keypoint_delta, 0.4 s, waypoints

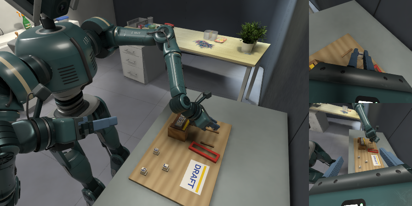R -163 332 357, 57 44 70, 82 -37 -43, 110. L 231 564 565, 74 65 13, 18 -1 -98, 17. Base. Camera 675, -2 61 79, 100 4 0

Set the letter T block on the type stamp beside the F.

R500500500 L481470567478506434501506400 B500500500
